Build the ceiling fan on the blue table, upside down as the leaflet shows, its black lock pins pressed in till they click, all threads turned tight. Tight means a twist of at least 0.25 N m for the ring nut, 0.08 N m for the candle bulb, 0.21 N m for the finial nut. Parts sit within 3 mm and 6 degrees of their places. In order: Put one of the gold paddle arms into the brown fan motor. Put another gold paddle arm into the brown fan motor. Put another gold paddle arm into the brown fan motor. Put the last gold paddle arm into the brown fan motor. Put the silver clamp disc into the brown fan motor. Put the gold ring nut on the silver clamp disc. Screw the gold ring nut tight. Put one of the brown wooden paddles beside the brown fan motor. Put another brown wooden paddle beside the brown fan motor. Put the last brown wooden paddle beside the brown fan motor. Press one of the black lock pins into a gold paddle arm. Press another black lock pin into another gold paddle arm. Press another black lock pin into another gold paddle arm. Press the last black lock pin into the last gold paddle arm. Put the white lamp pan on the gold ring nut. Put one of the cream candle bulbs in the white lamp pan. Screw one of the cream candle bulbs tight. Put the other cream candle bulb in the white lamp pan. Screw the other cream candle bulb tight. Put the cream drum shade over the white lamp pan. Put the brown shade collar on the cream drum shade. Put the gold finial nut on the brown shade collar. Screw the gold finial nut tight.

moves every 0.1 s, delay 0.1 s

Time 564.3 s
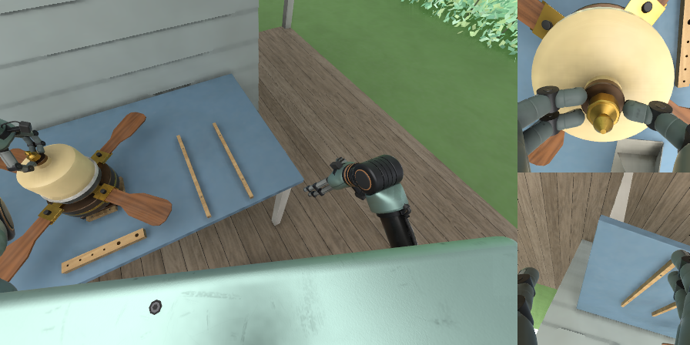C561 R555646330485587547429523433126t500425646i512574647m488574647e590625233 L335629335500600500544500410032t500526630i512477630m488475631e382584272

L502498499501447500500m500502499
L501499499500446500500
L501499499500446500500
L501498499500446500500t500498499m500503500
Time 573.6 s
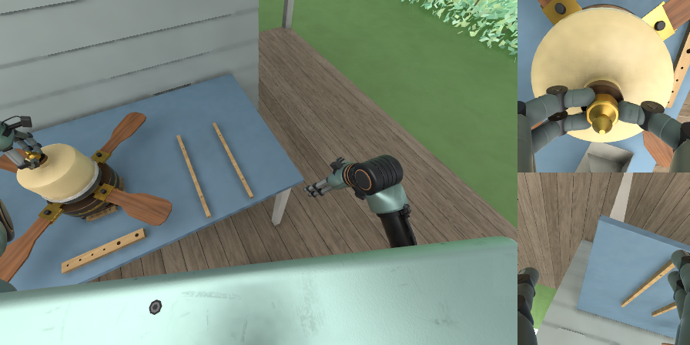C561 R555646330485587547429523433126t500425646i512574647m488574647e590625233 L335629336500600500545500411018t500519628i512485630m488484628e381584272

L501498499500524500500t500489494i500512494m500507497
L501498499500524500500t500488493i500513493m500508496
L501498499500525501500m500508497
L501498499500525501500t500488494i500512494m500507497
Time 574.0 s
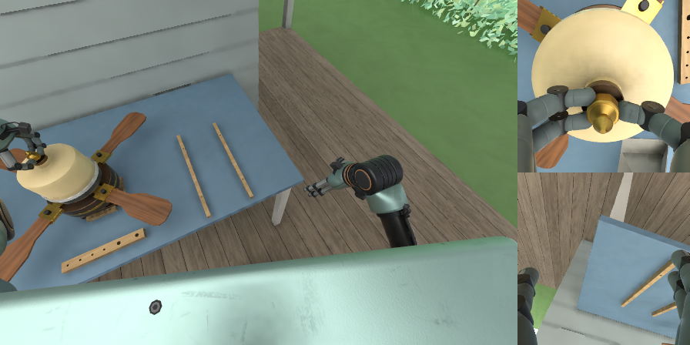C561 R555646330485587547429523433126t500425646i512574647m488574647e590625233 L335629335500600500510500400018t500519628i512485630m488484628e382584272

L501498499500524500500t500487493i500513493m500508496
L501498499500524500500t500488494i500512494m500507497
L501498499500524500500
L501498499500524500500
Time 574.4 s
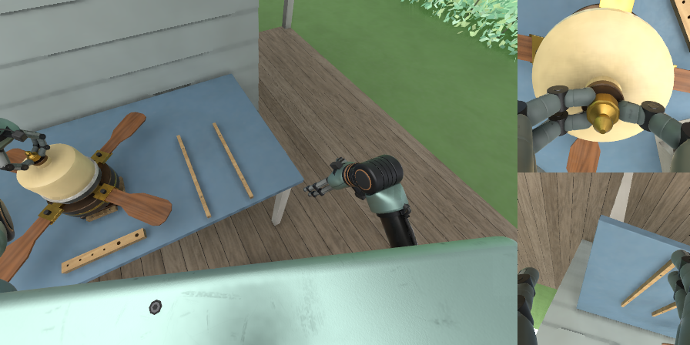C561 R555646330485587547429523433126t500425646i512574647m488574647e590625233 L335629335500600500473500404018t500519628i512485631m488484629e381584272

L501498499500524500500
L501498499500524500500
L501498499500524500500
L502499499500524500500
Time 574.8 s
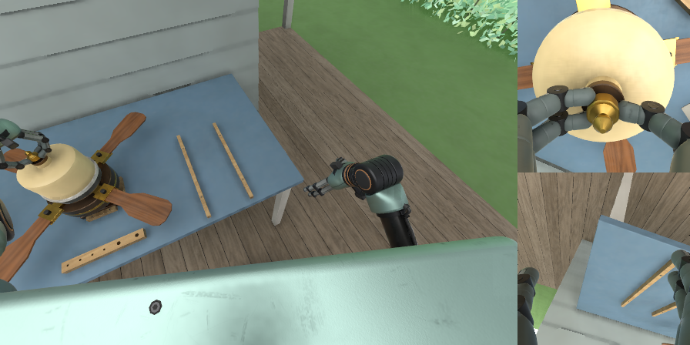C561 R555646330485587547429523433126t500425646i512574647m488574647e590625233 L335629335500600500441500420018t500519629i512485631m488484629e381584272

L502498499500524500500
L501498499500524500500
L502498499500524501500i500513493m500508496
L502498499500524501500
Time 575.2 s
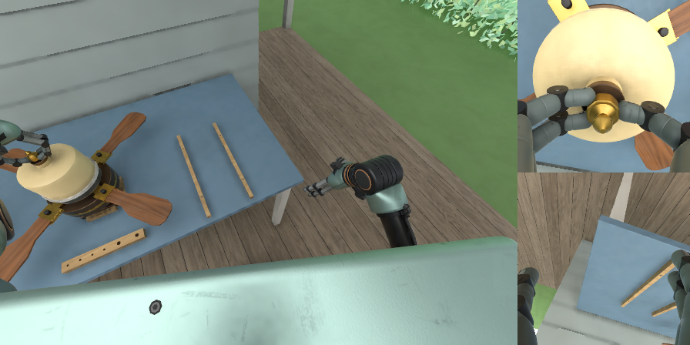C561 R556646330485587547429523433126t500425646i512574647m488574647e590625233 L335629335500600500416500446018t500519629i512485631m488484629e382584272

L501498499500525500500
L502498499500524500500
L502498499500524500500
L502498499500524500500
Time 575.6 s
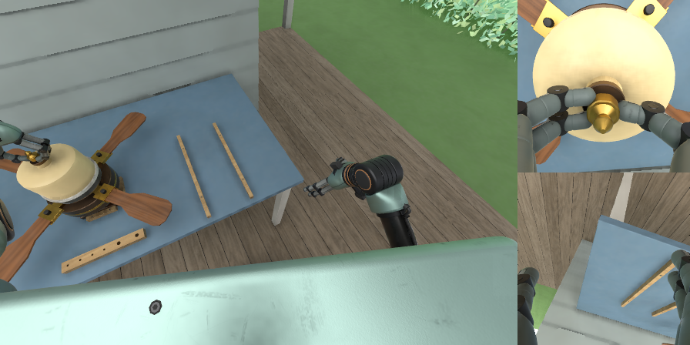C561 R556646330485587547429523433126t500425646i512574647m488574647e590625233 L335629336500600500402500480018t500519629i512485631m488484629e382584272

L502498499500524500500
L502498499500524501500
L502498499500524501500
L502498499500524500500
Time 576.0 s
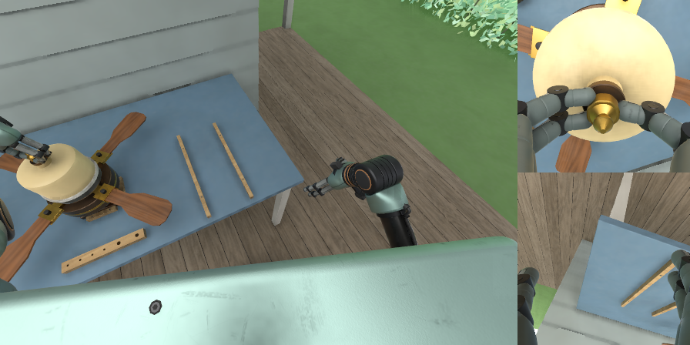C561 R556646330485587547429523433126t500425646i512574647m488574647e590625233 L335629336500600500401500517018t500519629i512485631m488484629e382584272

L502498499500524500500m500508496
L502498499500524500500t500486492i500515491m500510495
L502498499500524500500t500484491i500516490m500511494
L502498499500522500500i500516491
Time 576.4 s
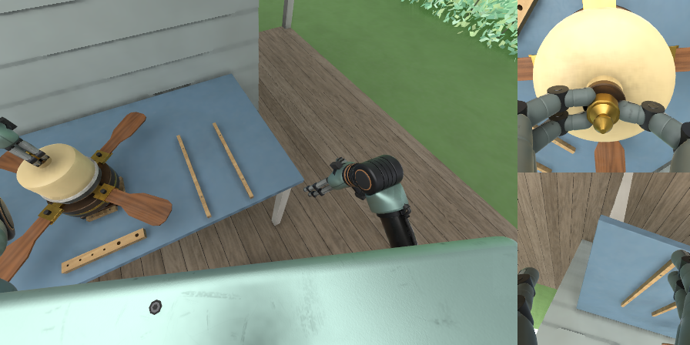C561 R556646330485587547429523433126t500425646i512574647m488574647e590625233 L335629336500600500414500551018t500519629i512485630m488484628e382584272

L502498499500514500500t500488494i500513493m500508496
hold
Lm500507496
Lm500508496
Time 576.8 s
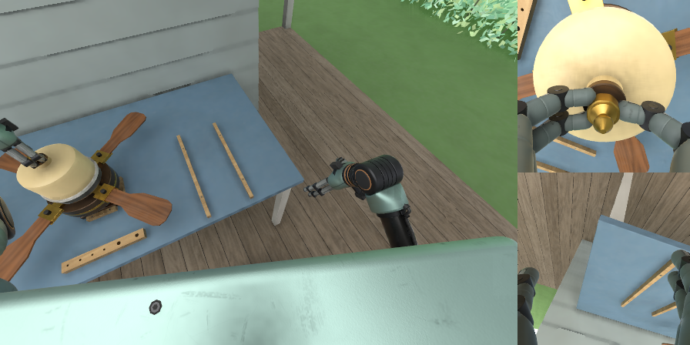C561 R556646330485587547429523433126t500425646i512574647m488574647e590625233 L335629336500600500421500561018t500519629i512485630m488484628e382583273

Lt500491496i500510496m500505498
Lt500497499i500504499m500502500
L501498499500499501500t500501500i500499500m500499500
L501498499500498501500t500502500i500498500m500498500
L501499499500495500500t500503499i500497499m500497499
L501499499501478500500t500504500i500496499m500496499
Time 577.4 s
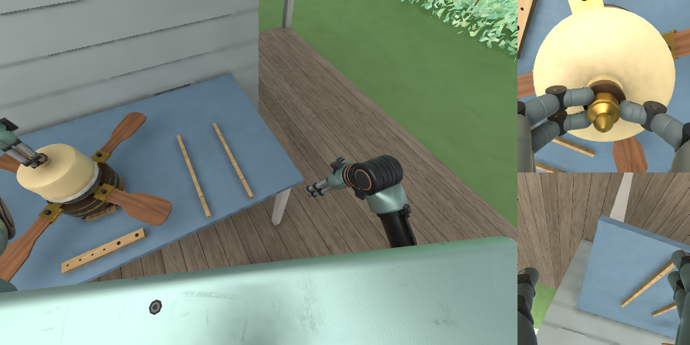C561 R555646330485587547429523433126t500425646i512574647m488574647e590625233 L335629336500600500419500559023t500522629i512483631m488482629e382583273

L501499499501460500500i500493499m500495500
L501498498500453500500t500501501i500494500m500497502
L501498498500450500500i500497500
L501499499500450500500
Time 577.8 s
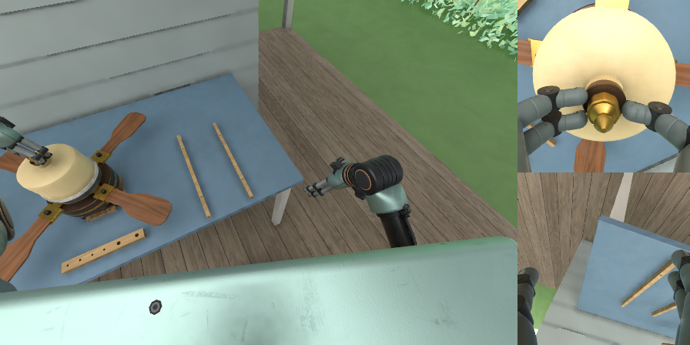C561 R555646330485587547429523433126t500425646i512574647m488574647e590625233 L335629336500600500400500505031t500525629i512476630m488477630e382584272

L501499499500451500500
L502498499500451500500
L501498498500451500500m500499500
L501499498500451500500
